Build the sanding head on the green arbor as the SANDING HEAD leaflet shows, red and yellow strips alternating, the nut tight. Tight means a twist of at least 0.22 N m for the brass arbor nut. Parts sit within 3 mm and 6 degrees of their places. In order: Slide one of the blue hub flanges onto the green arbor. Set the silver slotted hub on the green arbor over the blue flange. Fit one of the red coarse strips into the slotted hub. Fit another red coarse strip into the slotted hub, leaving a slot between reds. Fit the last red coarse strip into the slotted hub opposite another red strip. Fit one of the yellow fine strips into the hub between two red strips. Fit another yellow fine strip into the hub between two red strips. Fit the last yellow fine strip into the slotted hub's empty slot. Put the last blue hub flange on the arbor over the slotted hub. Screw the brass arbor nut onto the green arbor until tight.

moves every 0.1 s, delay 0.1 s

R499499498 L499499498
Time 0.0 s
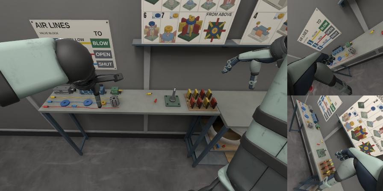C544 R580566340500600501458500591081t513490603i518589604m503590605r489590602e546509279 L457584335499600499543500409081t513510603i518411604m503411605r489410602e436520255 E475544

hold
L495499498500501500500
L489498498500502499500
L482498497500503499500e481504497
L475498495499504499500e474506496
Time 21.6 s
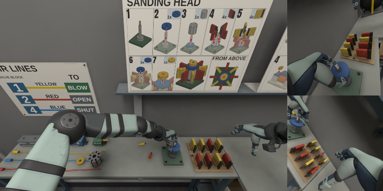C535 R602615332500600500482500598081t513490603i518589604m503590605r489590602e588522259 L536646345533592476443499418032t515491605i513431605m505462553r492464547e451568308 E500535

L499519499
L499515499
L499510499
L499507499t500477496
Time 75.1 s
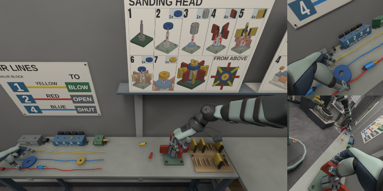C535 R539627332501598482400501500007t512529604i520548606m506550605r492536547e575537290 L354660335541591500500500400050t512503605i513418606m505464562r492467555e379587263 E500535

Rt504516494i499491497m499493497
hold
R501500498501501500500
R501502498501506500500
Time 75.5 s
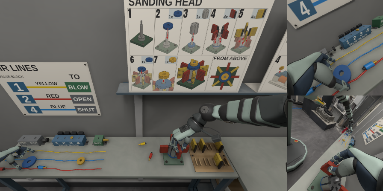C535 R539628332502598482400501498007t513529604i521548606m505550605r492536547e575537291 L354660335541591500500500400050t512503605i513418606m505464562r492467555e379587263 E500535

R501504498502510500500
R502505498
R502505498
R501505499500501500500
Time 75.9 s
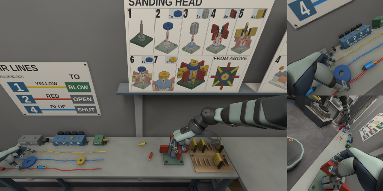C535 R539629331500599484400502507007t513529604i521548606m505550605r492536547e575536290 L354660335541591500500500400050t512503605i513418606m505464562r492467555e379587263 E500535

R501505499
R501504499
hold
hold
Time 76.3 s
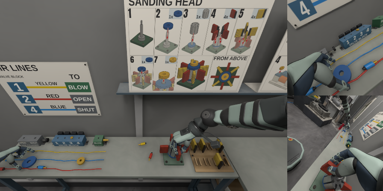C535 R539632331500599484400502508007t513529604i521548606m505550605r492536547e575537290 L354660335541591500500500400050t512503605i513418606m505464562r492467555e379587263 E500535

hold
R501504499500498500500
R501510499499497500500
R501515500499497501500
R501517500
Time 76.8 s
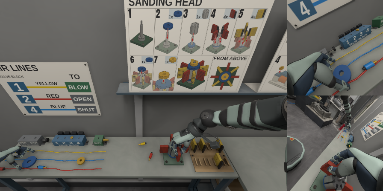C535 R539634331501599483400502506007t513529604i521548606m505550605r492536547e575539292 L354660335541591500500500400050t512503605i513418606m505464562r492467555e379587263 E500535

R502517499
R501516499
R501512499
R501508499
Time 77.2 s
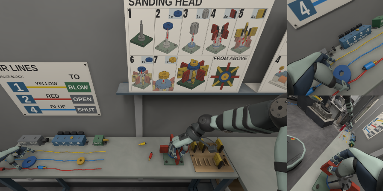C535 R539641331500599483400501504007t513529604i521548606m505550605r492536547e574543296 L354660335541591500500500400050t512503605i513418606m505464562r492467555e379587263 E500535

R501504499
hold
hold
Rt501512496i498493497m500495498
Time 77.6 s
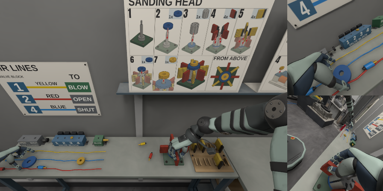C535 R539643332500599483400501504007t513529604i521548606m505550605r492536547e574545297 L354660335541591500500500400050t512503605i513418606m505464562r492467555e379587263 E500535

R501498499t500504499i499498499m500498499
R501492499t500499500i500501500m500501500
R501484499
R501476499i500501500m500501500
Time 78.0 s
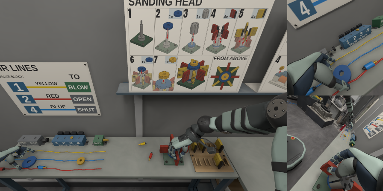C535 R539641331500599483400501504010t513528605i521549606m505551605r492536547e574544296 L354660335541591500500500400050t512503605i513418606m505464562r492467555e379587262 E500535

R502472499t501500500i500501500m500501500
R508473501501500500500t500497500i500503500m500503500
R516477505502499500500t500495500i500506500m500505500r500499502
R528484510504499500500i499505500r500498505
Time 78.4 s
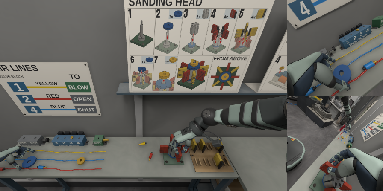C535 R541630332500599484400501504014t513526605i521552606m505553605r492536547e576538291 L354660335541591500500500400050t512503605i513418606m505464562r492467555e379587263 E500535

R538491514506499500500t500498499i499503499m500502500r500498506
R545498517507499500500r500499505
R549504518507499500500m500499500r500500504
R551508518507499500500
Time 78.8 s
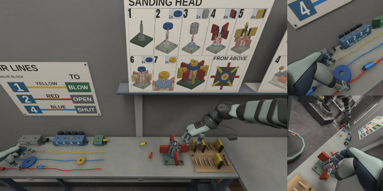C535 R555627338501600491400501503020t513523604i520556605m505556605r492534553e582539289 L354660335541591500500500400050t512503605i513418606m505464562r492467555e379587263 E500535

R551511518508499500500
R551514518508499500500
R551516518508499500500t500500501
R550516518508499500500
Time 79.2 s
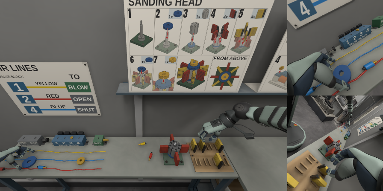C535 R578632348500600503400500501020t513523604i520556605m505555605r492534555e592549290 L353660335541591500500500400050t512503605i513418606m505464562r492467555e379587263 E500535

R549516518508499500500
R544518516507499499500
R537519513506500499500
R527517509505500500500
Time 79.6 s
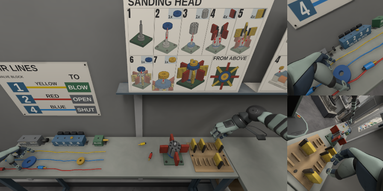C535 R597640356500599514400500499020t513523605i520556605m505555605r492534555e602567291 L353660335541591500500500400050t512503605i513418606m505464562r492467555e379587263 E500535

R517515504503500500500
R508509501
hold
hold
